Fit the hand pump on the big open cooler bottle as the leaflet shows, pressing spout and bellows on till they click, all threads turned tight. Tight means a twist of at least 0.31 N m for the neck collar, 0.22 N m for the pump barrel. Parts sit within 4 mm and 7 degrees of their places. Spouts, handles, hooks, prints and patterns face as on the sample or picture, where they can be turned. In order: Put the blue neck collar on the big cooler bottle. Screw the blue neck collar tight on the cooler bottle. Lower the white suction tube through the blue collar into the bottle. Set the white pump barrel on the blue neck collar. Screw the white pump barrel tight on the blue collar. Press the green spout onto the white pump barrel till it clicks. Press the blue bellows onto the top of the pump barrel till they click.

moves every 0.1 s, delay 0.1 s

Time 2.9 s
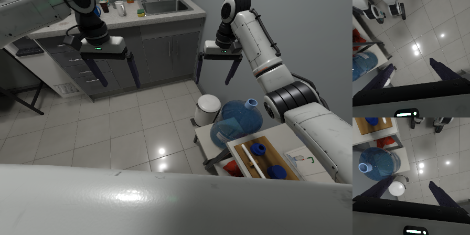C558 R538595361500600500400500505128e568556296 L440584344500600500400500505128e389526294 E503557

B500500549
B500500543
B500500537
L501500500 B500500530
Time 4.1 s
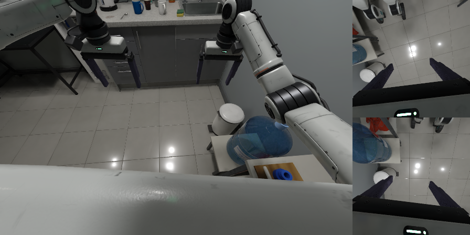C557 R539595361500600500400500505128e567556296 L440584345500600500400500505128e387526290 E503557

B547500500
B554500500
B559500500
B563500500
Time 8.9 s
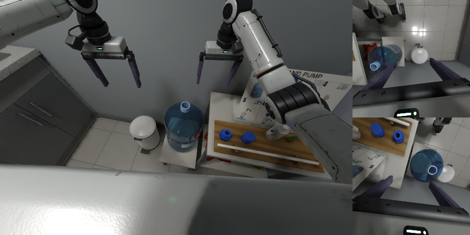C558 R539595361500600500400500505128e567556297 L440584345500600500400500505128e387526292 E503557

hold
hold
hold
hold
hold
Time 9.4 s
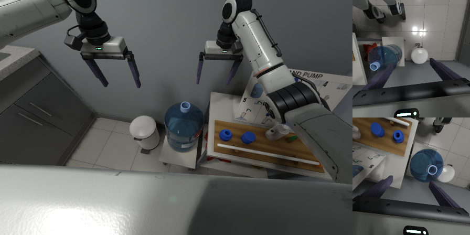C558 R539595361500600500400500505128e567556297 L440584344500600500400500505128e387526291 E503557

R500503500e500504500 L500503500e500504500
R500510500e500510500 L500510500e500510500
R500518500e500517500 L500517500e500517500
R500523500e500522499 L500523500e500521500
R500526500e500523499 L500526500e500523500
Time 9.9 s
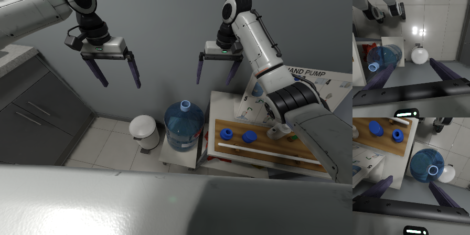C558 R539596361500600500400500505128e567556297 L440585344500600500400500505128e387526291 E503557

R500523500e500521499 L500523500e500521500
R500518500e500518500 L500518500e500518500
R500516501e500517501 L500517500e500518500
R500518500e500519501 L500519500e500519500
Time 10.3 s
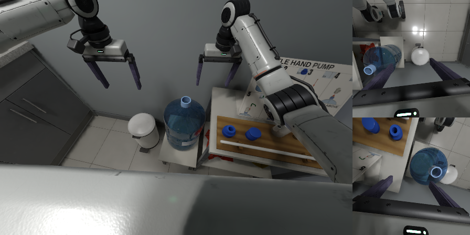C558 R539598361500600500400500505128e567557297 L440586344500600500400500505128e387527291 E503557

R500521500e500521500 L500521500e500521500
R500521500e500521500 L500520500e500521500
R500519500e500520500 L500519500e500520500
R500514500e500517501 L500515500e500518500
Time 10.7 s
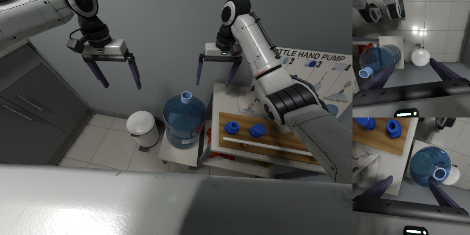C558 R539597361500600500400500505128e567557297 L440586344500600500400500505128e387527291 E503557

R500507500e500510501 L500508500e500511500
R500502500
hold
hold
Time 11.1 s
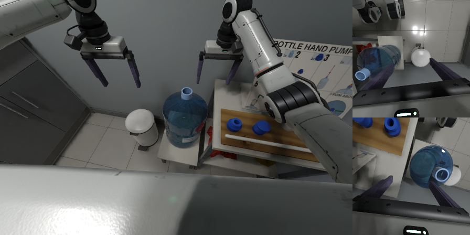C558 R539595361500600500400500506128e567556297 L440584344500600500400500505128e387526291 E503557

hold
hold
E490495
E464483
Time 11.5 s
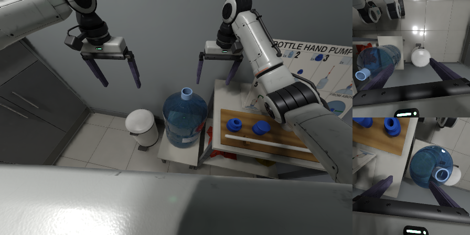C558 R539595361500600500400500505128e567556297 L440584344500600500400500505128e387526291 E503557

E431467
E405454
E396449
E407454
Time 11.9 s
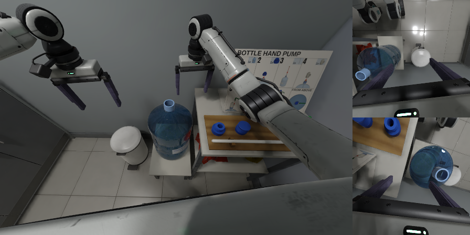C551 R507598366500600500402500482128e549558310 L415587326500600500402500482128e376528262 E490551

E437469
hold
hold
hold
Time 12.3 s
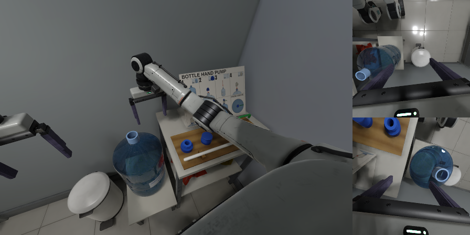C542 R464601360500600500413500451128e521561321 L389590293500600500413500451128e372532221 E471542

hold
hold
hold
R502493499500495500460
R505486497500488500460e510490508
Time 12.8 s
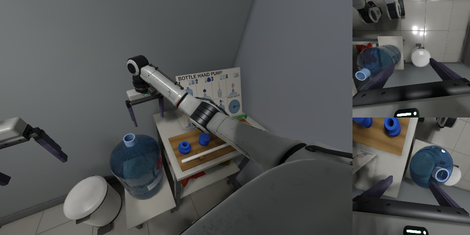C541 R462601360500600500413500450128e520561321 L388590292500600500413500450128e373532219 E470541

R513485492500479500460e526486515
R524489487500471500500e539491516
R535497480499466500460e549499513
R541504475499463500470e558497511
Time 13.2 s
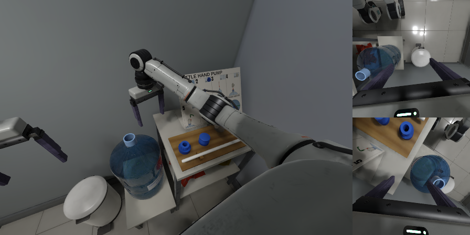C541 R468595356500600501432501426105e530557326 L388590292500600500413500450128e373532219 E470541

R544508472499462500500e563488509
R545508472499463499500e562479505
R546508472499463499500e561476499
R545509472498463500500e555478494
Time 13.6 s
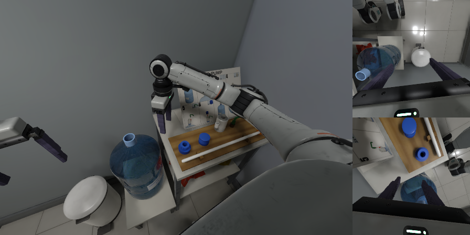C541 R486598345500600502482501402075e557552330 L388590292500600500413500450128e373532219 E470541

R543515473498465500500e549491489
R537520477499469500500
R524522485499479500500
R512520493499490499500
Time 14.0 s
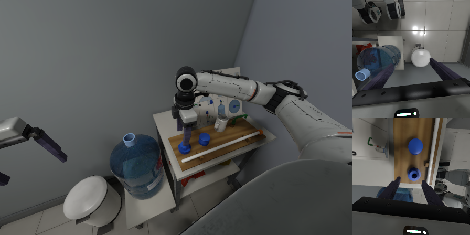C541 R505604334499600501534501406075e579548326 L388590292500600500413500450128e373532219 E470541

R504514498
R501506500500500500500
R500502500
hold
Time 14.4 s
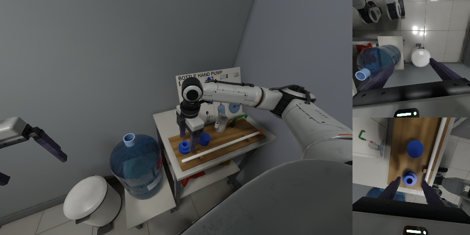C541 R508610332500600500542500409075e582550324 L388590292500600500413500450128e373532219 E470541

hold
hold
R497505502
R494511503
R495520502
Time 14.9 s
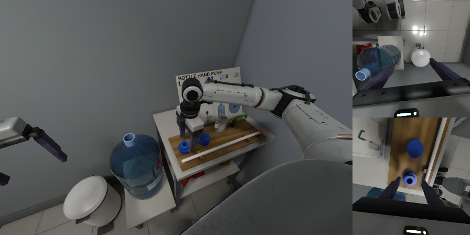C541 R507611332500600500542500409075e582550324 L388590292500600500413500450128e373532219 E470541

R498525501
R500523500
R500516500
R500508500
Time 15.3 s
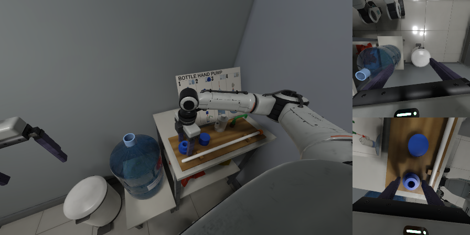C541 R506620333500600500542500409075e581554324 L388590292500600500413500450128e373532219 E470541

hold
hold
R500500500500500500478
hold
hold
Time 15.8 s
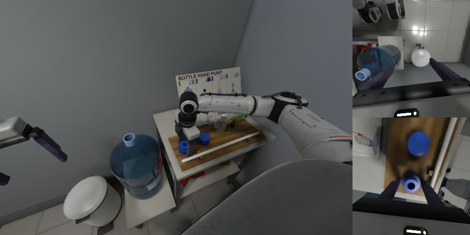C541 R506623333500600500542500409075e581555323 L388590292500600500413500450128e373532219 E470541

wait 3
R500500500500500500492
hold
hold
R499491500500496500500
R497481500500490500500
